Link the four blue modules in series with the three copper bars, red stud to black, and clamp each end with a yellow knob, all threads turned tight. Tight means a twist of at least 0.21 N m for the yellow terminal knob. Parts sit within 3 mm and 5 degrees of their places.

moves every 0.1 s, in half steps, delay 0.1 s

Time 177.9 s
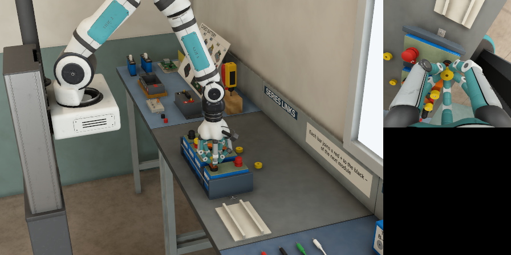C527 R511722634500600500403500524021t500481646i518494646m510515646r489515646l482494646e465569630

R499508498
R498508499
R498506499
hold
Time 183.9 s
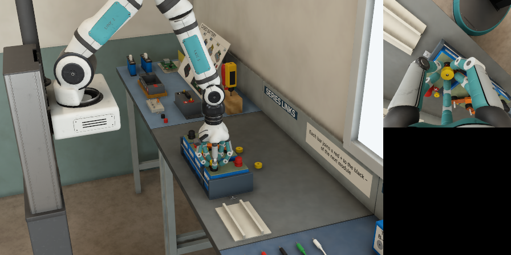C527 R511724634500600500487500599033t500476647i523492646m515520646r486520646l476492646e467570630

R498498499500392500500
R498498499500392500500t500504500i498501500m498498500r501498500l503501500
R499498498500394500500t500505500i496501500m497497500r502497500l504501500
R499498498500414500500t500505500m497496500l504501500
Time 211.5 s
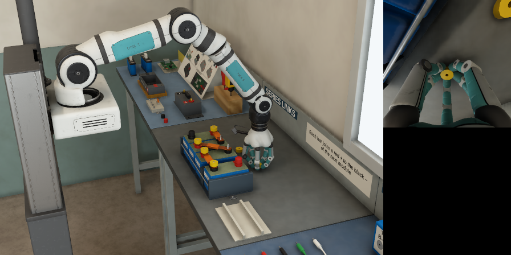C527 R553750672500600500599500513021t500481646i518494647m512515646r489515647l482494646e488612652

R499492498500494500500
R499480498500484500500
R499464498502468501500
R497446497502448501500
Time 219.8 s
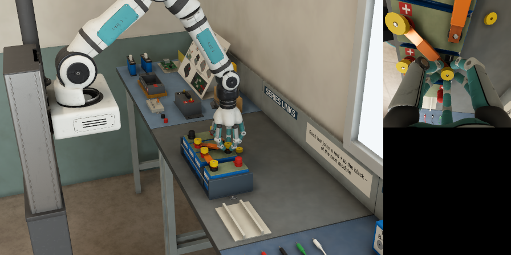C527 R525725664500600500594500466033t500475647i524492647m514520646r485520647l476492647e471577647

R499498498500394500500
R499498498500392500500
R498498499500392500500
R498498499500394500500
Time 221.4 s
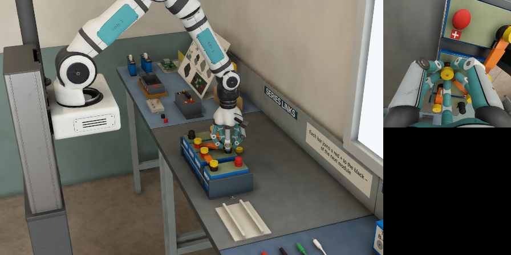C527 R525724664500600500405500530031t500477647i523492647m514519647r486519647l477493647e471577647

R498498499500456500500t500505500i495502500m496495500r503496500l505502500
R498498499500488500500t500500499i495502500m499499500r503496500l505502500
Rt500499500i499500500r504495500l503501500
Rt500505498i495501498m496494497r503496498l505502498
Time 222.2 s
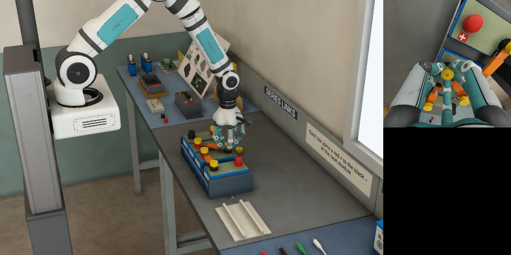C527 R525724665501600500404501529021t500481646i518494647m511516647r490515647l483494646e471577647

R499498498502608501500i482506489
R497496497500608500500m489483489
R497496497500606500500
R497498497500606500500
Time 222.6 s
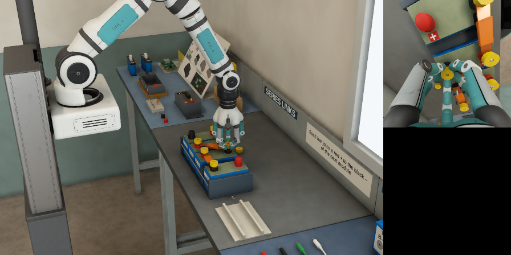C527 R525725664500600500454500589021t500481647i518494646m511516647r490515646l483494646e471577647

R497496497502608501500
R497496497502608501500
R498496499500608500500
R498496499500606500500
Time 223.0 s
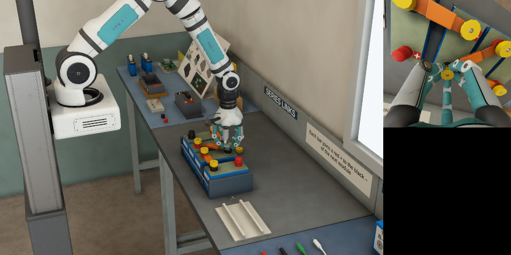C527 R525725664500600500532500595021t500481646i518494646m511516647r490515646l483494646e471577647

R498496499502606501500t500514493r509485490l516507490
R498496499502608501500
R498496499500608500500
R498496499500606500500
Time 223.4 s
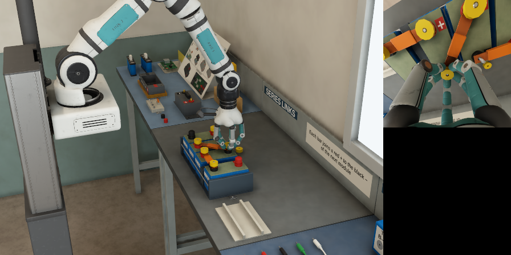C527 R525725664500600500590500544021t500482647i518494646m511516647r489515646l483494646e471577647

R498496499500606500500
R498496499500608500500
R498496499500608500500
R498496499502608499500
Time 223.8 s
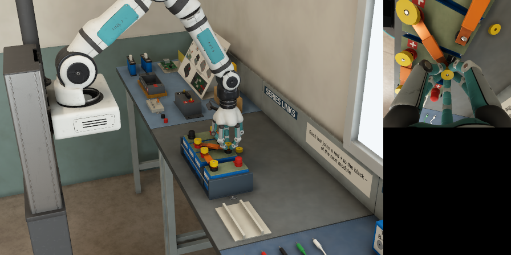C527 R525725664500600500594500467021t500482647i518494646m511516647r489515646l483494646e471577647

R498496499502608499500
R498496499500606500500t500514492i483506490m490482488
R501496498500606500500
R501496498500608500500
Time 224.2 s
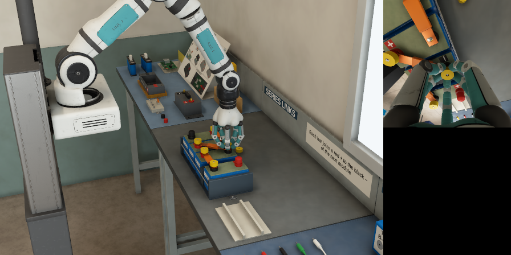C527 R525725664500600500542500409021t500482646i518495646m511516647r489515646l483494646e471577647

R499496498500608500500
R499496498500606500500
R499496498500606500500
R499496498500602500500t500510495i488505494m492487493r506489494l511505494
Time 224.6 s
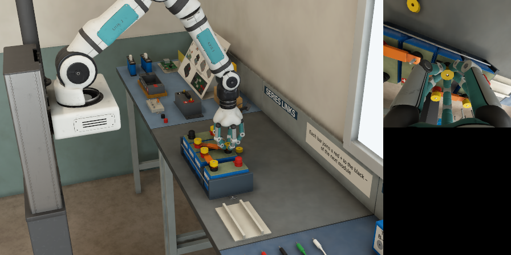C527 R525725664500600500465500406021t500482646i518495646m511516647r489515646l483494646e471577647

R499496498500586500500t500503498i496501498m498496498r502497498l503502498
R499496498500556500500t500499500i501500500m500501500r500501500l499500500
R499496498500506500500
R499496498501460498500t500499500m500500499r500500499
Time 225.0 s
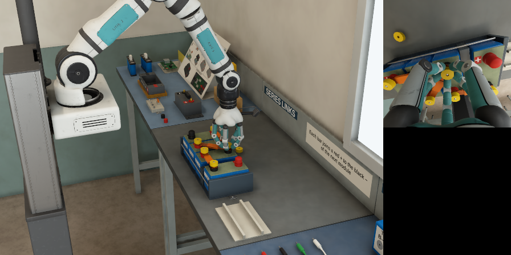C527 R525725665500600500423500436024t500480647i519494647m512517648r489516647l481494647e471577647

R499498498501424498500i501500499m501500499r499500499l500500499
R499498498500402500500t500497499i503498499m502502499r498502499l497500499
R499498498500394500500t500496500i505497500m504503500r497504500l495499500
R499498498500394500500i504497500m503503500l494499500
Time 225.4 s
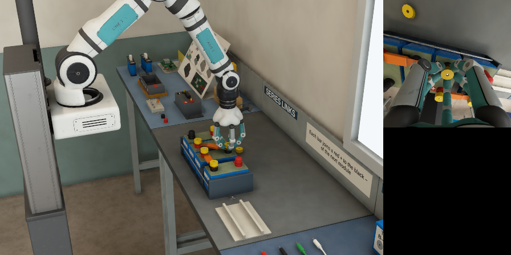C527 R525724664500600500472500404028t500478646i521494646m512519647r487517646l480493646e471577647

R499498498500394500500i502499500m502501500l497499500
R499498498500392500500t500499500l499500500
R499498498500392500500
R499498498500394500500
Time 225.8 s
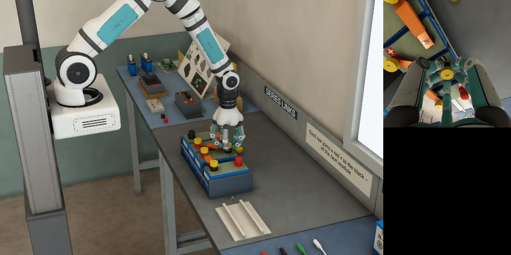C527 R525724664500600500549500413034t500476647i524492646m515521647r485520647l476492646e471577647

R499498498500394500500
R499498498500392500500
R499498498500392500500
R499498498500394500500
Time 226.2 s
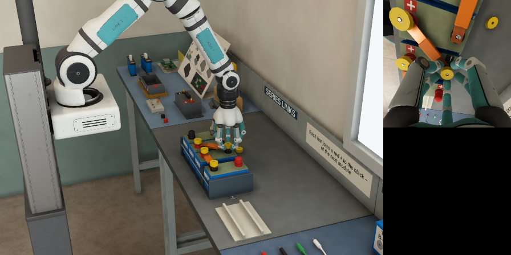C527 R525724664500600500597500474034t500475647i524492646m515521647r485520647l476492647e471577647

R499498498500394500500
R499498498500392500500
R499500498500392500500
R499500498500394500500
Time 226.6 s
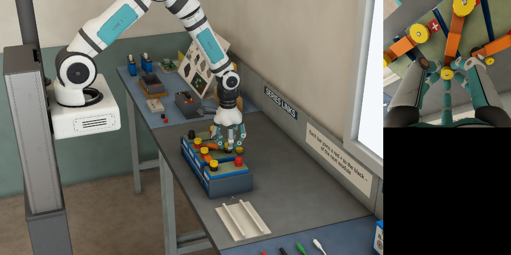C527 R525724664500600500586500551034t500475647i524492646m515521647r485520647l476492647e471577647

R499498498500394500500
R498498499500394500500
R498498499501392498500
R499498498501392498500
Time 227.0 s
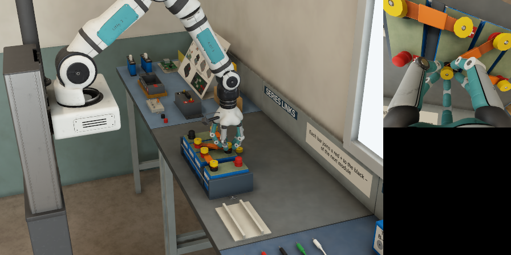C527 R525724665500600500524500597034t500475647i524492646m515521647r485520647l476492647e471577647

R499498498500394500500
R499498498500394500500
R499498498500392500500
R499498498500392500500
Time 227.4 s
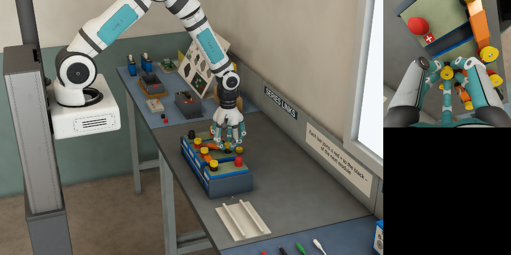C527 R525724664500600500448500585034t500475647i524492646m515521647r485520647l476492647e471577647

R499498498501394498500t500501500i499500500m499499500r501499500l501500500
R499498498501394498500t500505500i496501500m497496500r503496500l505501500
R499498498500396500500
R499498498500428500500t500505500i496502500m497495500r503496500l505502500
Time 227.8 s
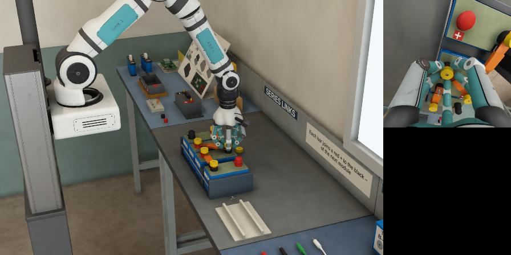C527 R525724664500600500403500522030t500478647i523492646m514519647r486519647l478493647e471577647

R499498498500470500500t500501500i496502500m497495500r503496500l505502500
Ri496502500m498497500r503496500l505502500
Rt500500499i496501500m500500499r500499499l500500499
R499500498500504500500t500503499i498501499m497496498r503497498l504502498
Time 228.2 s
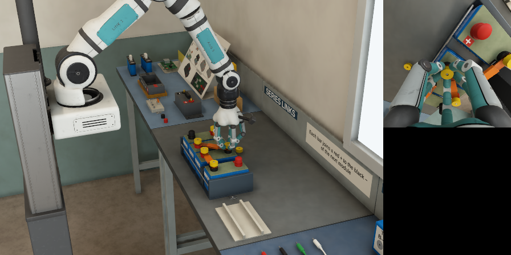C527 R525724664500600500400500500025t500479647i519494647m512516648r488516648l482494648e471577647

R499500498500536500500t500509496i491503495m493490494r507491494l510504494
R498498499500578500500t500512495i487504492m490486492r510487492l516506492
R498498499500602500500t500510495r508487492l515504492
R499498498500606500500t500511495i486506492m489486491r508486492l516504492
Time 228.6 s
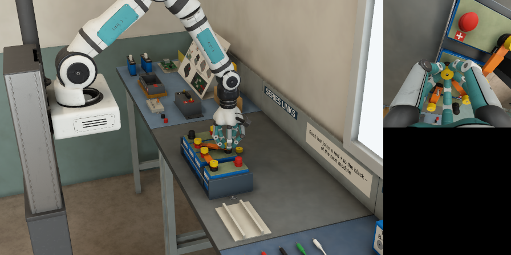C527 R525724664500600500407500537022t500480647i518494646m511515647r490516647l483495647e471577647

R499498498500608500500t500513493i484507490m488485489r509484490l517505490
R499498498500608500500m488484489l518505489
R499498498500606500500
R499498498500606500500
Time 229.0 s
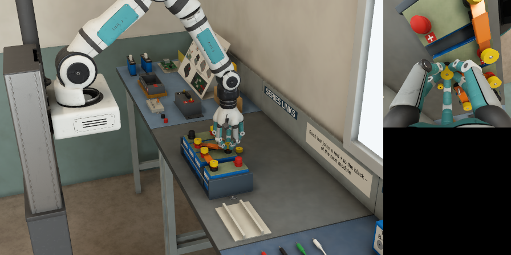C527 R525724664500600500461500592021t500481646i518494646m511515647r490515646l483494646e471577647

R499496498500608500500r509484489
R499496498500608500500
R499498498500608500500
R499496498500606500500
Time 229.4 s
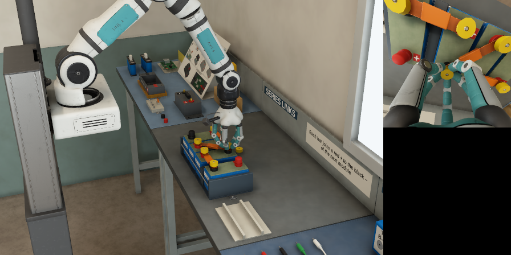C527 R525725664500600500539500592021t500481646i518494646m511515647r490515646l483494646e471577647

R499496498500606500500
R498496499502608499500
R496496499502608499500
R499496498500608500500
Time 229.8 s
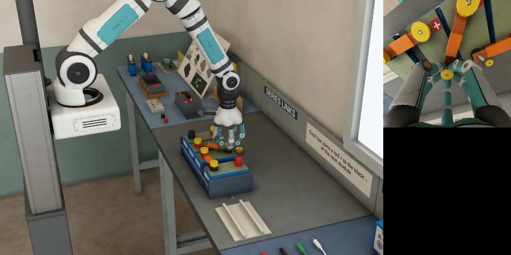C527 R525725664501600500593499537021t500481646i517494646m510515647r489515646l483494646e471577647

R499496498500606500500
R498496499500606500500
R498496499502608501500
R498496499502608501500
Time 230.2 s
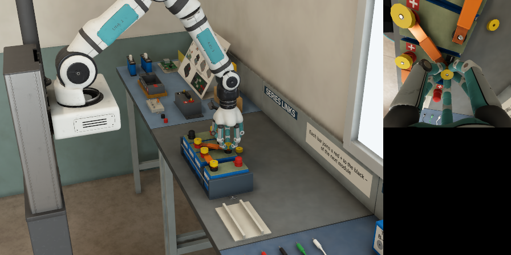C527 R525725664500600500591500459021t500481646i517494646m510515647r489515646l483494646e471577647

R499496498500608500500t500513493i484507490m490483489r509483490l518506490
R498496499500606500500
R498496499500606500500
R499496498500608500500
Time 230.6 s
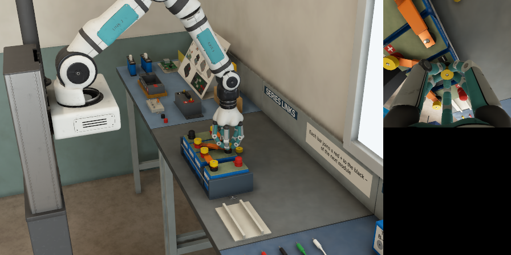C527 R525725664500600500535500406021t500481646i518494646m511515647r489515647l483494647e471577647

R498496499500608500500
R498496499501606498500
R499496498501606498500
R499496498500596500500t500507496i492504495m494491495r504491495l509503495
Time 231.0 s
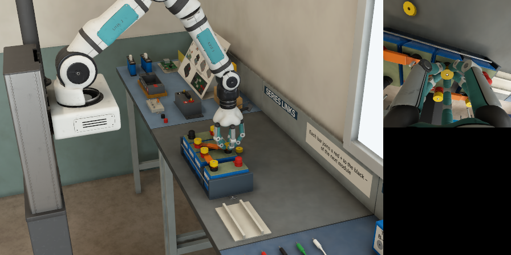C527 R525725664500600500458500409021t500481646i518494646m511515647r489515647l483494647e471577647

R498496499502576501500t500501500i500501500m500500501r500500501l500501500
Rt500499500i501500500m500501500r500501500l499500500
R499496498500488500500r499500500
R499498498498444499500t500499499i500500499m500500499r499500499l500499499
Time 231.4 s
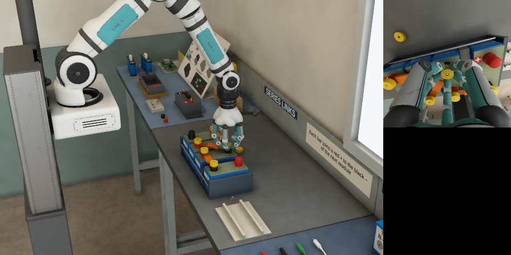C527 R525724664500600501424500435025t500479647i520494647m512517648r489517647l481494647e471577647

R499498498500412500500i501500499m501500499l499500499
R499498498500398500500t500496499i504498499m503502499r498504499l496499499
R499498498500394500500t500497500i504498500m503502499r498503500l495499500
R498498499500392500500
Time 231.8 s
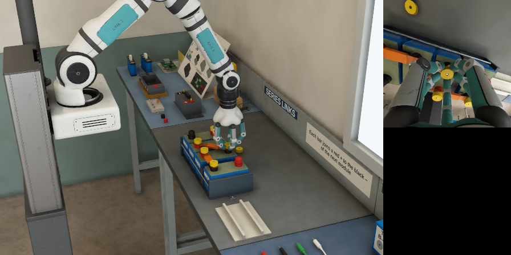C527 R525724664500600500479500402029t500477646i521493645m513518647r487518646l479493646e471577647

R499498498500392500500i501500500m502502500r499502500
R499498498500394500500i500500501m501501500r499501500l499500500
R499498498502394501500
R499498498502392501500
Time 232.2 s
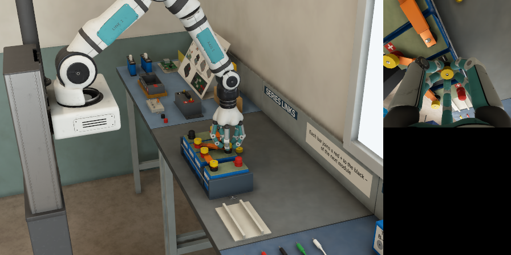C527 R525724664500600500555500417033t500476646i524493646m515520647r486520647l476492647e471577647

R499498498500392500500
R499500498500394500500
R499500498500394500500
R499498498501394498500
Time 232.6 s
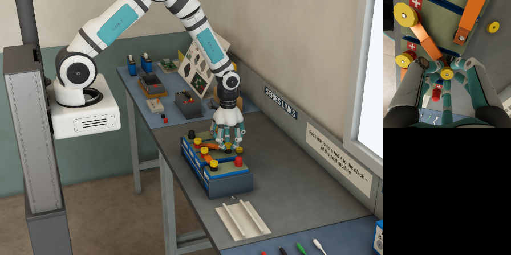C527 R525724664500600500598500481033t500475646i523493647m515520647r486520647l476492646e471577647

R499498498501392498500
R499498498500392500500
R499498498500394500500
R499498498500394500500
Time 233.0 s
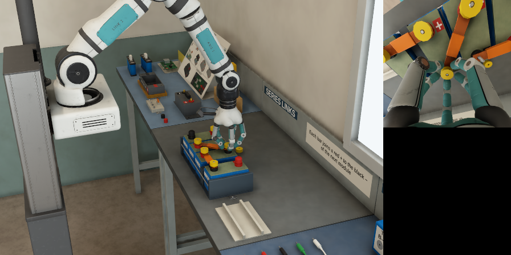C527 R525724664500600500582500557033t500476646i523493647m515520647r486520647l476492646e471577647

R499498498500392500500
R499498498500392500500
R499498498500394500500
R499498498501394498500
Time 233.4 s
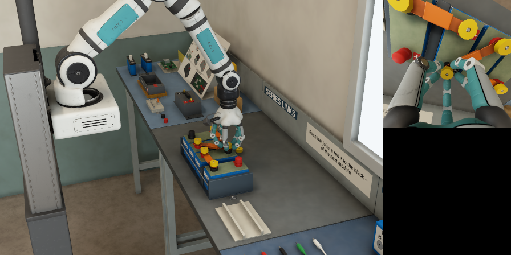C527 R525724664500600500516500599033t500476646i523493647m515520647r486520647l476492646e471577647

R498498499501394498500
R498498499498394499500
R499498498498392499500
R499498498500392500500
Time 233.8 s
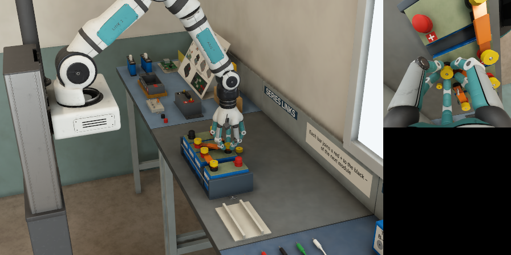C527 R525724664500600500441500581033t500476646i523493647m515520647r486520647l476492646e471577647

R499498498500394500500t500502500i497501500m498498500r502498500l502501500
R499498498500394500500t500504500i495501500m497496500r503496500l504502500
R499498498500406500500t500504500l504502500
R499498498502446501500t500504500i495502500m497496500r503496500l505502500
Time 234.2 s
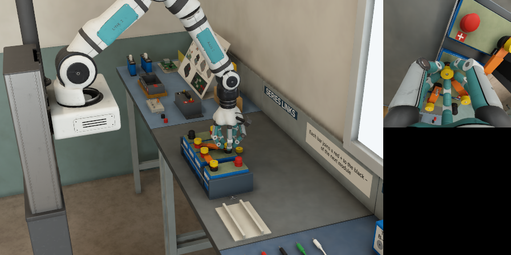C527 R525724664500600500401500515028t500478646i521493647m513518647r487518647l478493647e471577647

R499498498502482501500t500500501i495502500m497496500r503496500l505501500
Rt500499500i499500500m497496500r500499500l505501500
Rt500502499i496501498m499498499r502497498l502501499
R498500499500514500500t500508496i490503494m495492495r506492494l509503495
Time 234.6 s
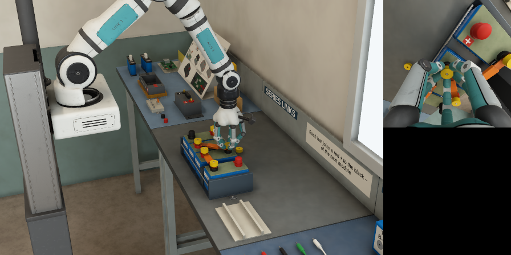C527 R525724664500600500400500500025t500478647i519494648m511516648r488516648l481494648e471577647

R499500498500554500500t500513494i483506490m491487491r510486491l515505491
R499498498500590500500t500514493i481507488m489485489r511484489l518506489
R499498498500604500500l517505490
R498498499500606500500r510484490
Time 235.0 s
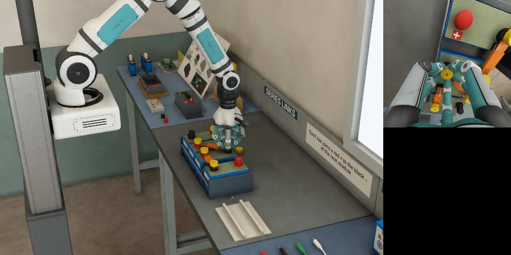C527 R525724664500600500410500544021t500481646i517494646m511515646r490516646l482495646e471577647

R498498499500608500500i483507490l517504490
R499498498500608500500
R499498498500606500500
R499496498500606500500
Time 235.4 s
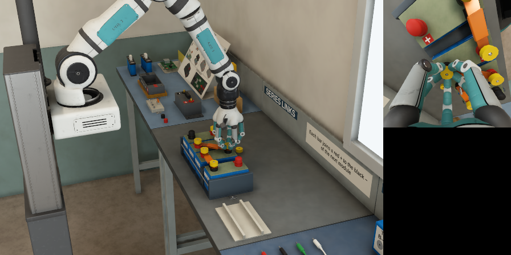C527 R525725664500600500469500595021t500481646i517494646m511514646r490516646l482495646e471577647

R499496498500608500500
R499498498500608500500
R499496498500606500500i483508490r509483490l518503490
R499496498502606501500
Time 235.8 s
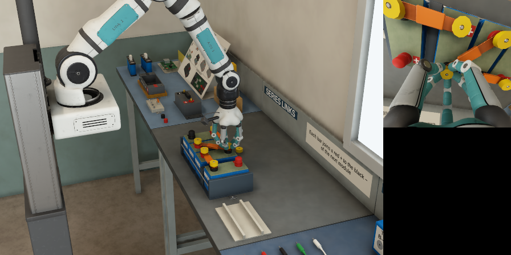C527 R525725664500600500546500589021t500481646i517494646m511514646r490516646l482495646e471577647

R499498498502608501500
R499496498500608500500
R499496498500608500500
R499496498500608500500
